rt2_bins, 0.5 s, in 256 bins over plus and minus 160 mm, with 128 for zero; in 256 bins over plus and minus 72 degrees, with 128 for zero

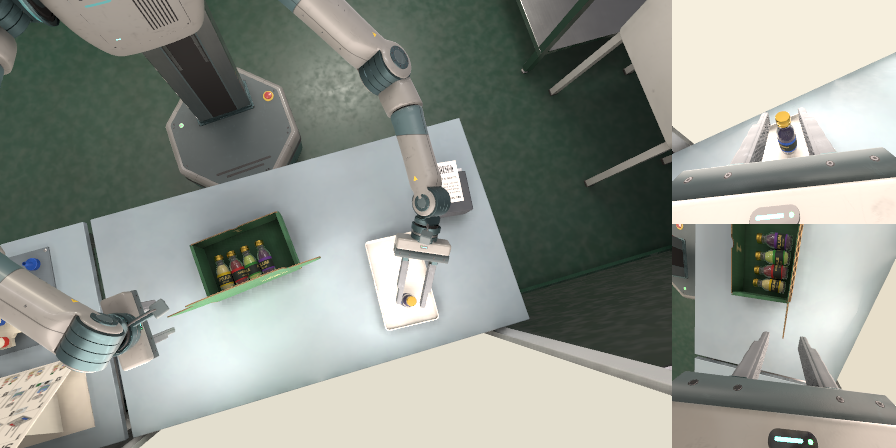R 739 -171 259, -5 0 -100, 100 3 -5, 50. L 901 367 101, 80 -43 -42, -48 -88 -1, 49. Base. Camera 798 202 1132, -14 5 -99, 34 94 0

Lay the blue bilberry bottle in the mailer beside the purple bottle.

0 128 128 128 128 128 128 155 128 129 128 128 128 128 255 128 128 128
